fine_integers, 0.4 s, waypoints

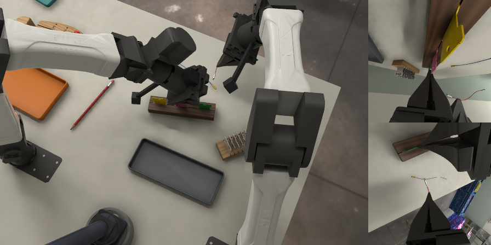R 452 -55 100, 5 55 -83, -19 82 53, 0. L 354 -35 49, 22 -64 -74, 95 31 1, 0. Camera 22 -205 815, 33 21 -92, 45 -89 -4
45232,-5481,10028,-2622,29020,8644,0,35390,-3537,4888,14598,20024,-5514,0

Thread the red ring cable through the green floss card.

43993,-5035,8763,-4347,28822,9223,0,35406,-3540,4899,14644,20140,-5509,0
